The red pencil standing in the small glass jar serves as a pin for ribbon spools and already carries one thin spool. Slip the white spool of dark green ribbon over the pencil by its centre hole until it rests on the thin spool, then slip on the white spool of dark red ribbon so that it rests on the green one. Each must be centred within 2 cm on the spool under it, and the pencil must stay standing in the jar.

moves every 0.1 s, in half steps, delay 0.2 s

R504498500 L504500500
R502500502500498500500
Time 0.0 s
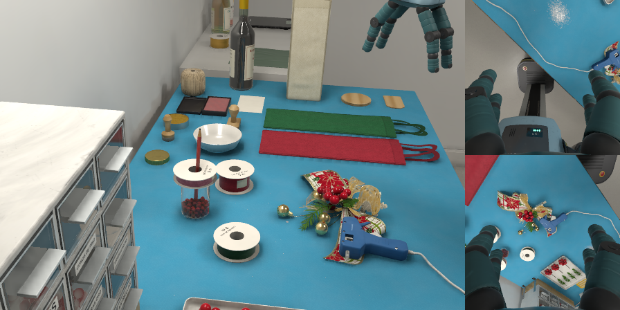C528 R574561465500600500561500421112t519434631i519566631m481566631r481434631e631537507 L600565374500600500439500579112t519566631i519434631m481434631r481566631e667546360

R493504511498494502500
R478512526494484505500
R460524547491472509500
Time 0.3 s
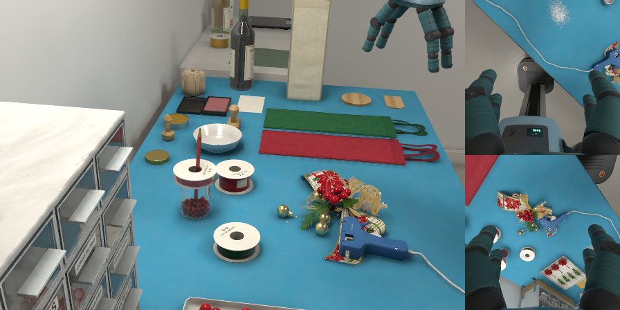C528 R574561465500600500562500421112t519434631i519566631m481566631r481434631e630537508 L600565374500600500439500579112t519566631i519434631m481434631r481566631e667546360

R441542565489458513500
R422564576489444515500
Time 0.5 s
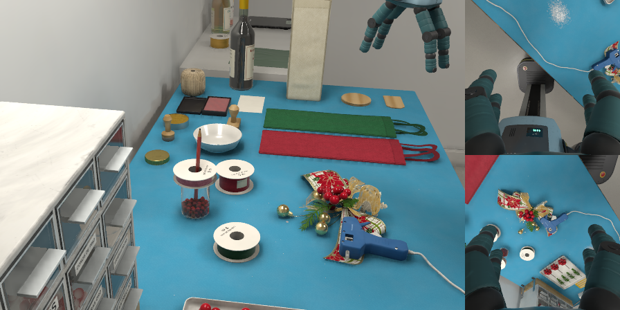C528 R572562468499600498565499424112t519434631i519566631m481566631r481434631e629540510 L600565374500600500439500579112t519566631i519434631m481434631r481566631e667546360

R407586577488430519500
R394610568492414523500e444614544
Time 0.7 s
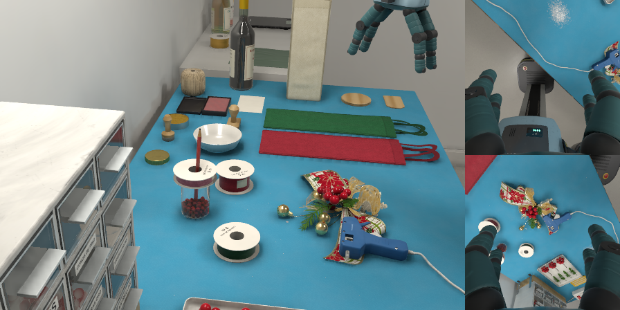C528 R567566473496600494574499433112t519434631i519566631m481566631r481434631e627546515 L600565374500600500439500579112t519566631i519434631m481434631r481566631e667546360

R386630549500400526500e429626528
R380646518508388531500e417634509
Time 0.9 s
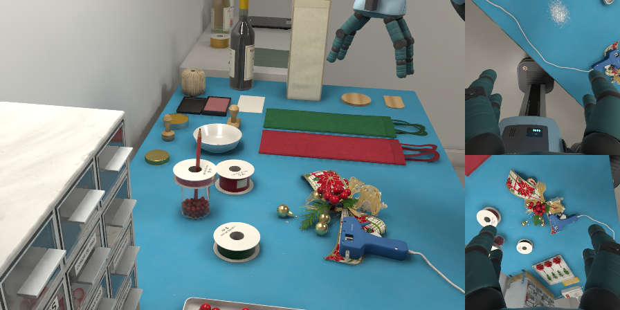C528 R559573480493599488586500449112t519434631i519566631m481566631r481434631e622555519 L600565374500600500439500579112t519566631i519434631m481434631r481566631e667546360

R377650480515376533500e411632487
R379644438523366538500e405622462
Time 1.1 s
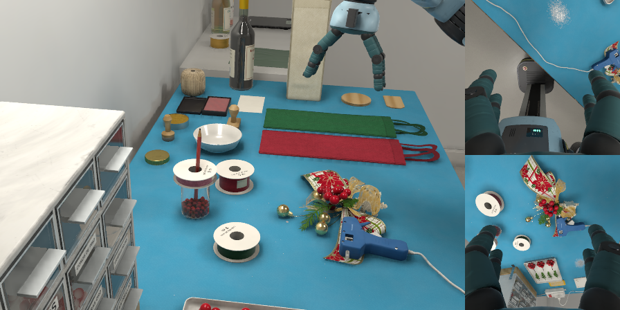C528 R549584484490598485597506475112t519434631i519566631m481566631r481434631e616566520 L600565374500600500439500579112t519566631i519434631m481434631r481566631e667546360

R384628398531360541500e401612436
R392604367539358543500e404594418 Le498500506
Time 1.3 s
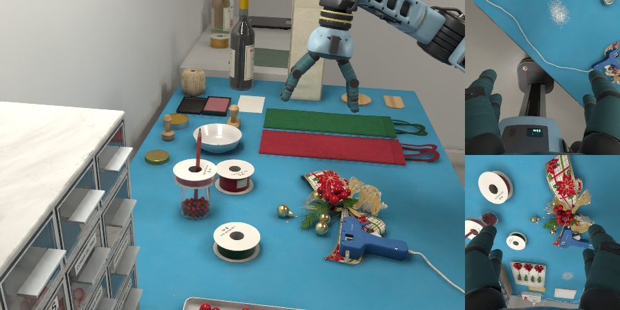C528 R539597483486598483598516510112t519434631i519566631m481566631r481434631e608576518 L600565374500600500439500579112t519566631i519434631m481434631r481566631e667546360

R406576348544362546500e409572404
R419544337546370546500e422546399
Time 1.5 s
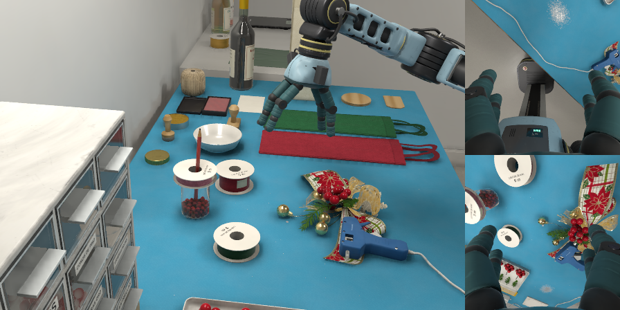C528 R529608474482597485584523549112t519434631i519566631m481566631r481434631e600585512 L600565374500600500439500579112t519566631i519434631m481434631r481566631e667545359

R435516340548382546500
R450496353545396542500
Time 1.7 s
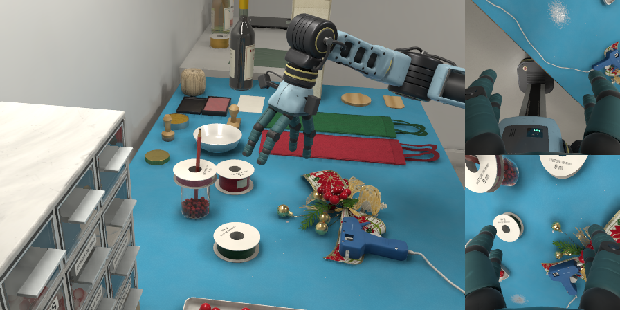C528 R521614462476596488556524580112t519434631i519566631m481566631r481434631e593590504 L600565374500600500439500579112t519566631i519434631m481434631r481566631e667545360

R466486375539416537500
R478482404530438529500
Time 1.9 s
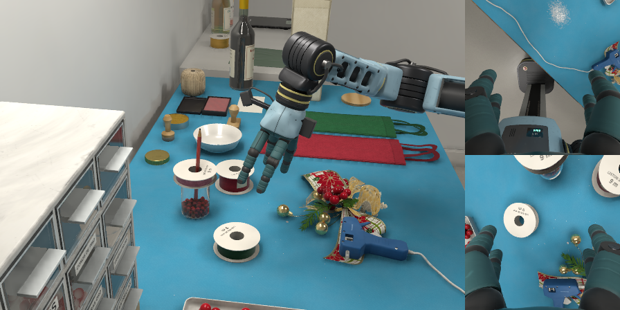C528 R515616449468594492524517596112t519434631i519566631m481566631r481434631e588592495 L600565374500600500439500579112t519566631i519434631m481434631r481566631e667545360

R489486439520460520500
R495490467
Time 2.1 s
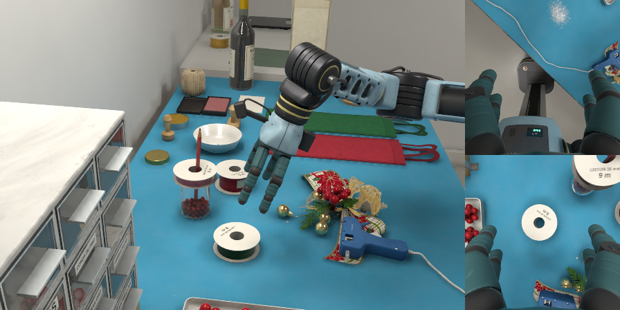C528 R512615439461592493499507600112t519434631i519566631m481566631r481434631e586592490 L600565374500600500439500579112t519566631i519434631m481434631r481566631e667545360

R501494488504492506500
R502496496
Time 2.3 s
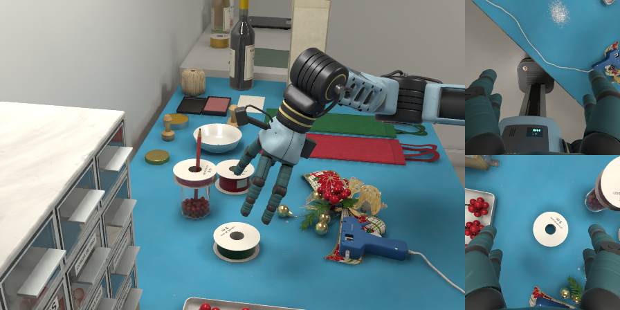C528 R511613434457590494488501599112t519434631i519566631m481566631r481434631e585592488 L600565374500600500439500579112t519566631i519434631m481434631r481566631e667545360

hold
hold
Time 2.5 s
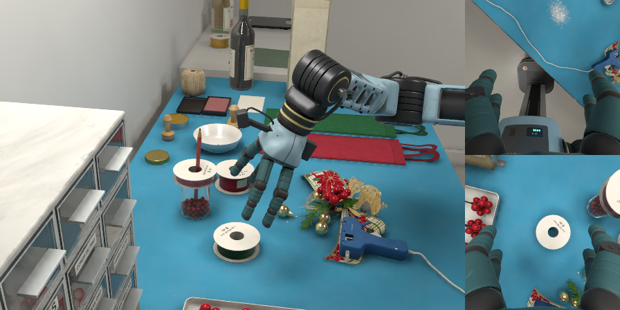C528 R510613434456589494486500599112t519434631i519566631m481566631r481434631e585592488 L600565374500600500439500579112t519566631i519434631m481434631r481566631e667545360

hold
hold
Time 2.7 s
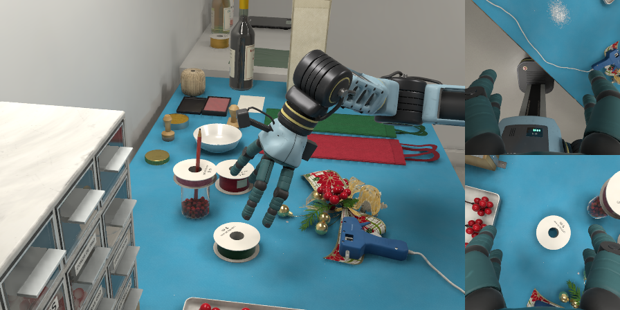C528 R510613434455589494486500599112t519434631i519566631m481566631r481434631e585592488 L600565374500600500439500579112t519566631i519434631m481434631r481566631e667545360

R504496500
R506496500
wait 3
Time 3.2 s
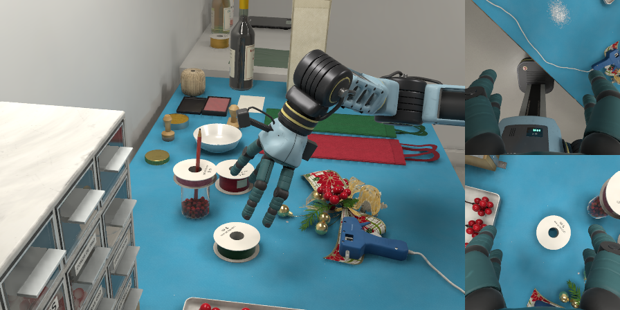C528 R511613434455589494486500599112t519434631i519566631m481566631r481434631e585592488 L600565374500600500439500579112t519566631i519434631m481434631r481566631e667545360

R500510504t500505500i500495500m500495500r500505500
R497526508
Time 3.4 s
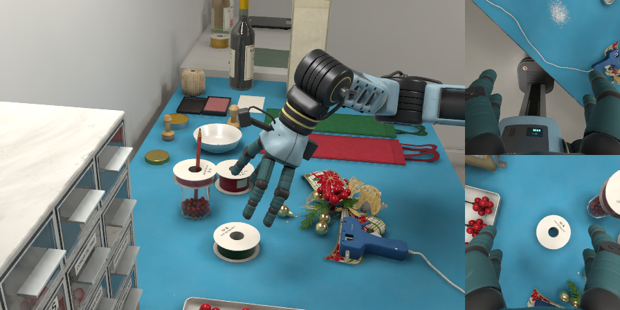C528 R511613434455589494486500599112t519434631i519566631m481566631r481434631e585592488 L600565374500600500439500579112t519566631i519434631m481434631r481566631e667545360

R493548515500502500500t500505500i500495500
R488568521500506500500t500504500i500491500m500491500r500509500
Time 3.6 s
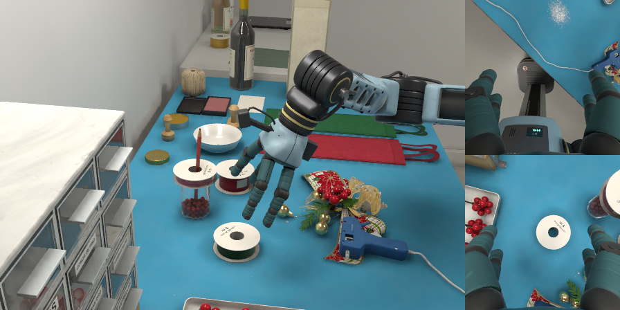C528 R510614434455589494486500599108t519438631i519563631m481563631r481438631e585593488 L600565374500600500439500579112t519566631i519434631m481434631r481566631e667545360

R484584527t500505500i500496500m500496500r500504500
R484592527500506500500i500496500m500496500r500504500
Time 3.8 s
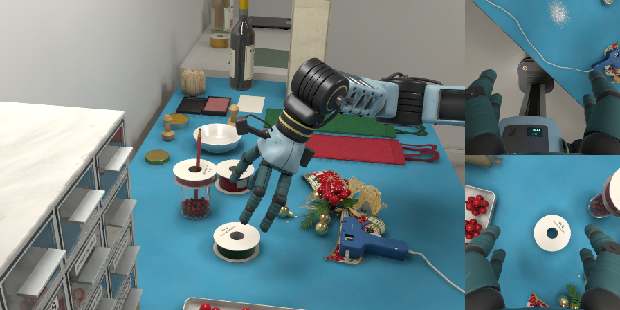C528 R509620436455589494487500599103t519440631i519560631m481560631r481440631e586594490 L600565374500600500439500579112t519566631i519434631m481434631r481566631e667545360

R488590521t500504500i500497500m500496500r500504500
R493580513500504502500t500501500i500498500m500498500r500502500
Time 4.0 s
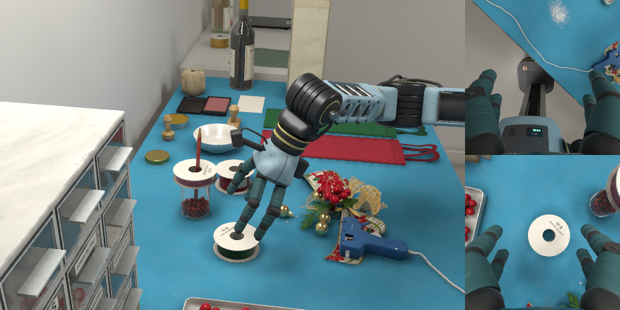C528 R508627438455589495489500599097t519443631i519556631m481556631r481444631e587596491 L600565374500600500439500579112t519566631i519434631m481434631r481566631e667545360

R499562508t500505501i500492501m500492501r500508501
R502542502t500501500i500498500m500498500r500501500
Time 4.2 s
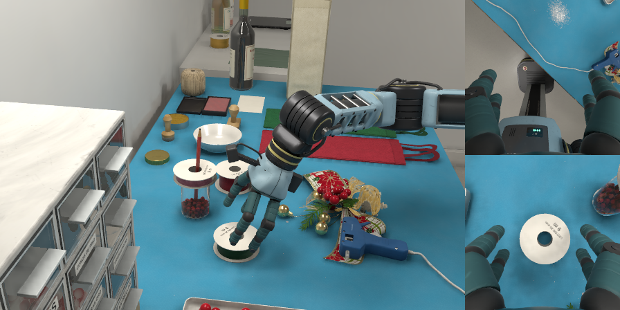C528 R506635439455589496490500600093t519445631i519555631m481554631r481446631e588598492 L600565374500600500439500579112t519566631i519434631m481434631r481566631e667545360

R504522500t500505501i500493501m500493501r500507501
Rt500500499i500500499m500500499r500500499
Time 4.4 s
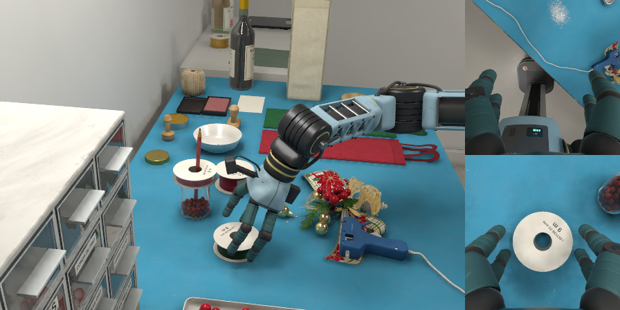C528 R506639440455589496491500600088t519447632i519551632m481551632r481449632e588599493 L600565374500600500439500579112t519566631i519434631m481434631r481566631e667545360

R504502500t500504500i500494500m500494500r500506500
Rt500500499i500500499m500500499r500500499
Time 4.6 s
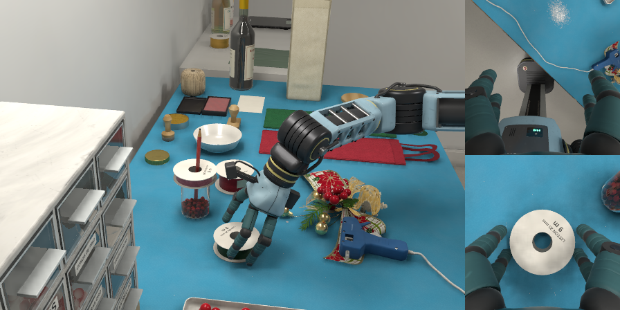C528 R506640440455589496491500600085t519449632i519550632m481549632r481450632e588599493 L600565374500600500439500579112t519566631i519434631m481434631r481566631e667545360

Rt500505500i500493500m500493500r500507500
R502498500t500509499i500492499m500492499r500508499
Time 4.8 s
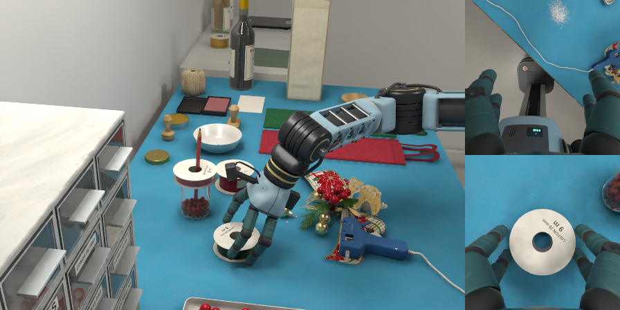C528 R506640440455589496491500600082t519450631i519548632m481548632r481452632e588599493 L600565374500600500439500579112t519566631i519434631m481434631r481566631e667545360

Rt500511500i500489500m500489500r500511500
Rt500499500i500500499m500501500r500499500
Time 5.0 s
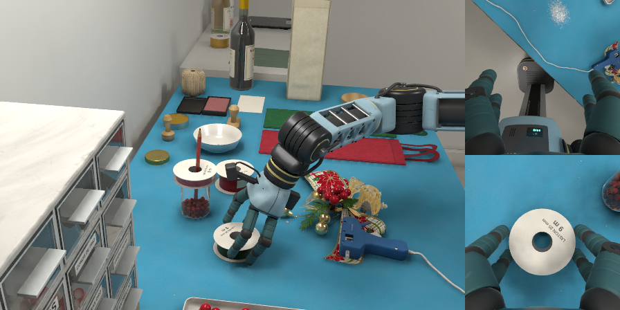C528 R506640440455589496491500600076t519453631i519545631m481545631r481455631e588599493 L600565374500600500439500579112t519566631i519434631m481434631r481566631e667545360

Rt500501500i500494500m500498500r500502500
Rt500505500i500488500m500494500r500506500
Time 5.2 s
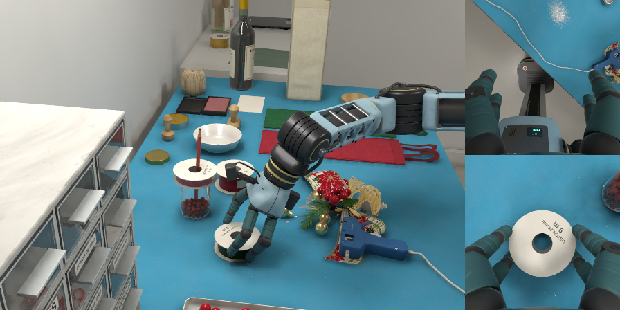C528 R506640440455589496491500600075t519454631i519545631m481541631r481459631e588599493 L600565374500600500439500579112t519566631i519434631m481434631r481566631e667545360

Rt500509500i500485500m500489499r500511499
Ri500487500
Rt500512500i500483499m500490499r500512499
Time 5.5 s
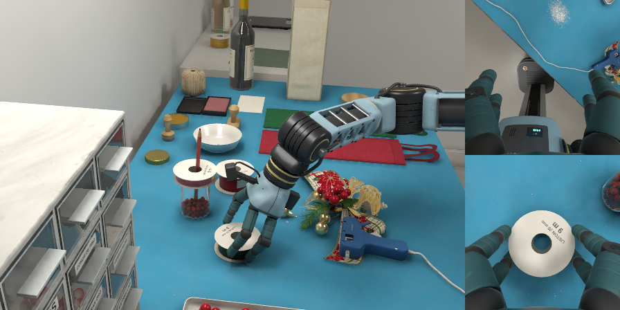C528 R506640440455589496491500600073t519454631i519543631m481538631r481460631e588599493 L600565374500600500439500579112t519566631i519434631m481434631r481566631e667545360

Rr500511499
hold
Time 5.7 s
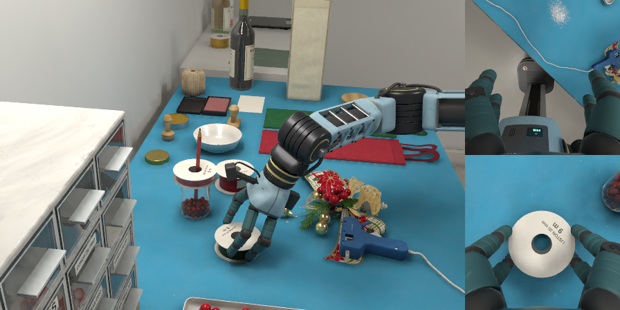C528 R506640440455589496491500600072t519455631i519543631m481537631r481462631e588599493 L600565374500600500439500579112t519566631i519434631m481434631r481566631e667545360

hold
R502482500
R502464502
R500434506
R495410510
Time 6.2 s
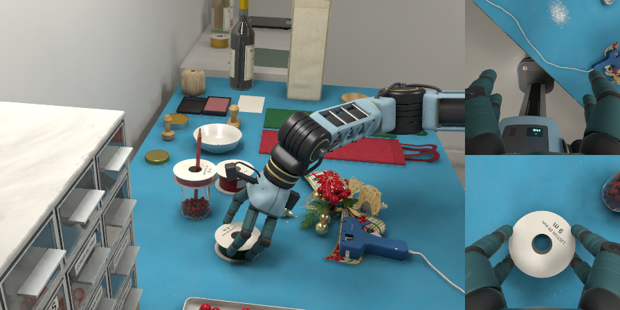C528 R506639440455589496491500600072t519455631i519543631m481537631r481462631e588598493 L600565374500600500439500579112t519566631i519434631m481434631r481566631e667545360

R490388519
R486376525
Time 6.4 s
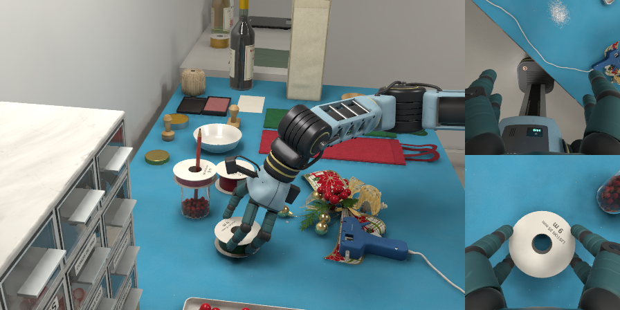C528 R506634440455589496491500600071t519456631i519543631m481537631r481462631e588597493 L600565374500600500439500579112t519566631i519434631m481434631r481566631e667545360

R481372535
R478374542t500511499i500485498m500486498r500515498
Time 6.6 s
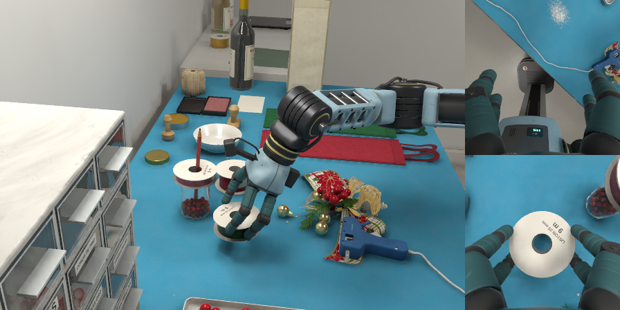C528 R505625442455589496491500600066t519458631i519540631m481537631r481462631e587594492 L600565374500600500439500579112t519566631i519434631m481434631r481566631e667545360

R474378552t500499500i500506500m500505500r500495500
R474398548t500498500i500508501
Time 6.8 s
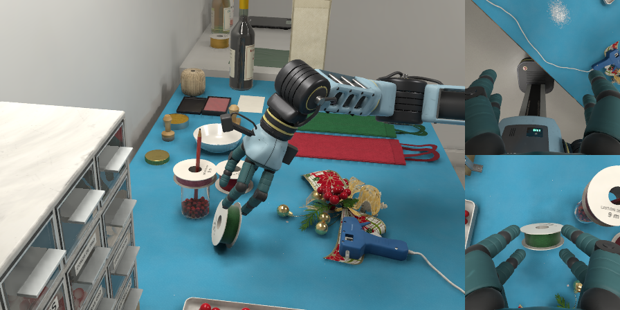C528 R503614445455589495491500600046t519466631i519528630m481529631r481471630e586591490 L600565374500600500439500579112t519566631i519434631m481434631r481566631e667545360

R483436533i500510501m500510501r500490501
hold
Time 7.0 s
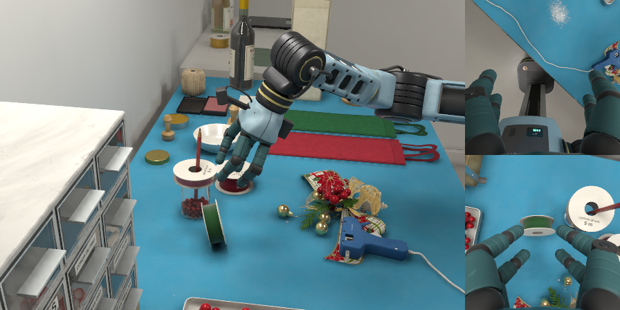C528 R501605449455589495491501600043t519468631i519527630m481527630r481472630e584588487 L600565374500600500439500579112t519566631i519434631m481434631r481566631e667545360

R500490504
hold
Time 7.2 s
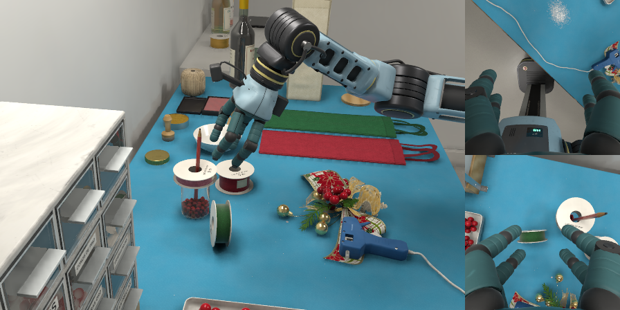C528 R499600452455589495490501600052t519466631i519534631m481534631r481466631e584586486 L600565374500600500439500579112t519566631i519434631m481434631r481566631e667545360

hold
R495510492506498500500t500508500i500492500m500492500r500508500
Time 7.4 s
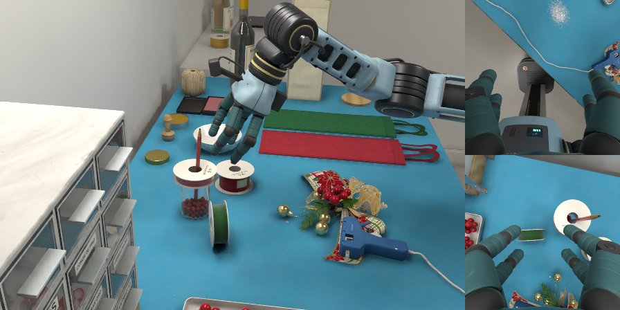C528 R499599452455589496491500600053t519465631i519534631m481535631r481465631e584586486 L600565374500600500439500579112t519566631i519434631m481434631r481566631e667545360

R484522481514498501500t500502500i500497500m500497500r500503500
R469540465524496504500t500505499i500491499m500491499r500509499
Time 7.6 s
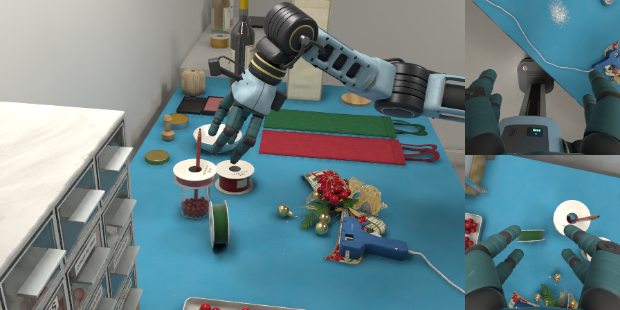C528 R498600452455589496491500600051t519467631i519534631m481534631r481466631e584586485 L600565374500600500439500579112t519566631i519434631m481434631r481566631e667545360

R458554454532494505500t500505500i500495500m500495500r500505500
R452566448538494505500t500504500m500495500r500505500
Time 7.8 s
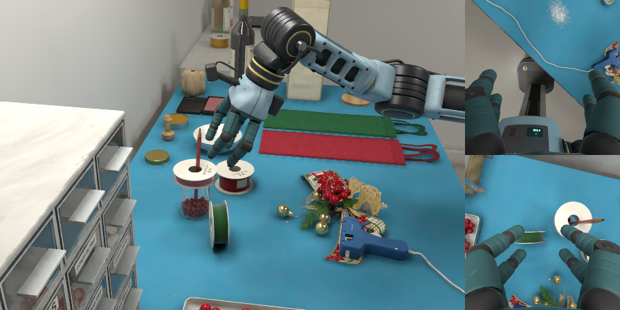C528 R496603450455589500490494599044t519469631i519530631m481530631r481469631e583586481 L600565374500600500439500579112t519566631i519434631m481434631r481566631e667545360

R452572446538494505500t500504501i500496501m500496501r500504501
R460576455528496506500t500500501i500499500m500499500r500501500
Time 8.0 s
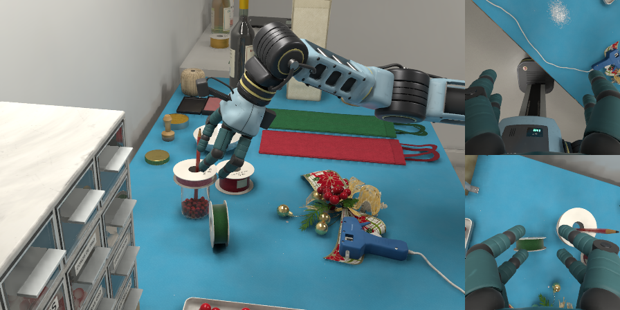C528 R492608446454588508488484598037t519473631i519526631m481527631r481473631e581586474 L600565374500600500439500579112t519566631i519434631m481434631r481566631e667545360

R469574465t500504500i500494499m500494499r500506499
R482568480t500503500i500498500m500498500r500502500
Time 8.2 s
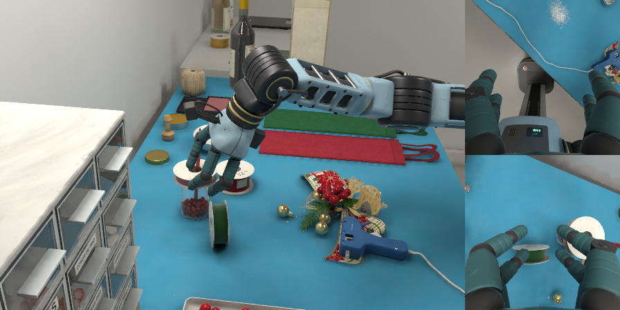C528 R488614442453587516487475596035t519474631i519525631m481525631r481475631e580586466 L600565374500600500439500579112t519566631i519434631m481434631r481566631e667545360

R493556489t500504499i500495499m500495499r500505499
R502544496t500501500i500500501m500500501r500500501
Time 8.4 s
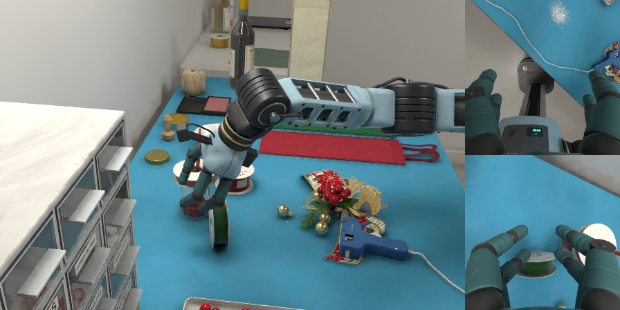C528 R485620440452586518487473595030t519476631i519523631m481523631r481477631e580587462 L600565374500600500439500579112t519566631i519434631m481434631r481566631e667545360

R510534499i500501500m500501500
R520518502
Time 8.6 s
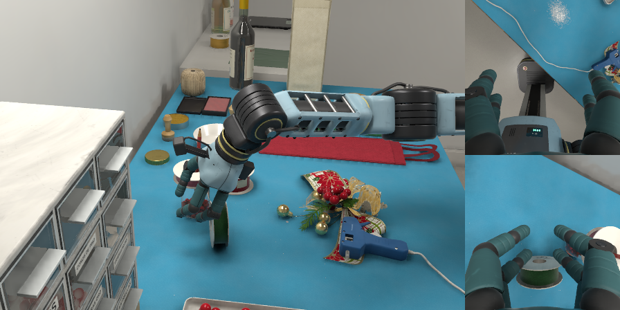C528 R485625439452586518487472595028t519477631i519521631m481522631r481478631e580589462 L600565374500600500439500579112t519566631i519434631m481434631r481566631e667545360

R528506504i500501500m500501500r500499500
R532494505
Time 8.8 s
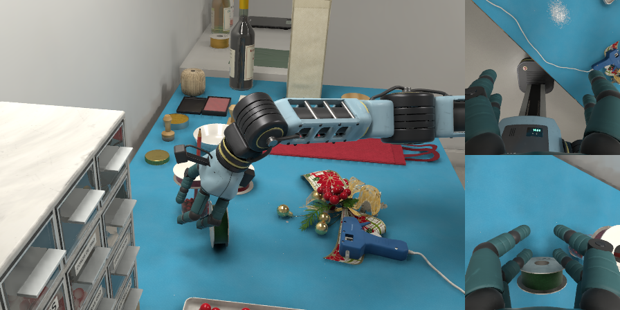C528 R486627439451585518487472595029t519477631i519523631m481523631r481477631e580591464 L600565374500600500439500579112t519566631i519434631m481434631r481566631e667545360

R534490507
R534490505
